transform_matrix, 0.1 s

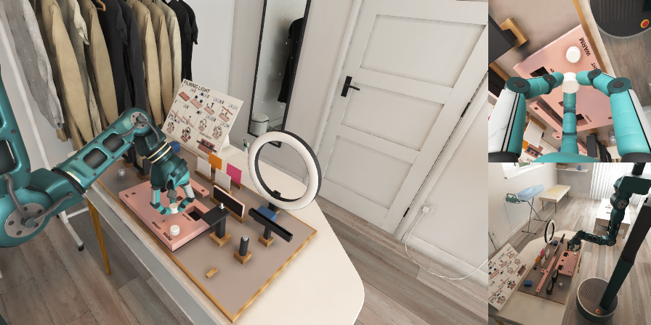R 346 95 126, 9 3 -100, -73 69 -4, 20, tips 0 -18 152, 16 9 152, -16 9 151. Base. Camera 189 -429 595, 50 71 -51, 85 -52 11
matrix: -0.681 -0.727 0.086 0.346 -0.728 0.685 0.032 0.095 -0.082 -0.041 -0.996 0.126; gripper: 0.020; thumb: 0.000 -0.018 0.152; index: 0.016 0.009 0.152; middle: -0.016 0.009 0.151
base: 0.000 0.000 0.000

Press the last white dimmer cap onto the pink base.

matrix: -0.683 -0.728 0.055 0.332 -0.728 0.685 0.027 0.124 -0.058 -0.021 -0.998 0.092; gripper: 0.005; thumb: 0.000 -0.002 0.144; index: -0.005 -0.003 0.139; middle: 0.004 -0.002 0.140
